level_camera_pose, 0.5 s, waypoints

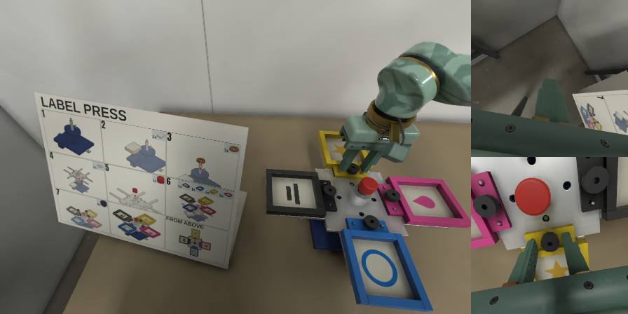R 264 368 293, 0 100 1, -100 0 7, 35. L -503 305 168, -28 90 32, 75 -1 67, 0. Base. Head 4 49. Camera 493, 0 76 65, 100 0 0
R566592323500600501400500507035 L374576292472590532575499567000 B500500500 E500500

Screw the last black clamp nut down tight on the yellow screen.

R566592323501600500406500535000
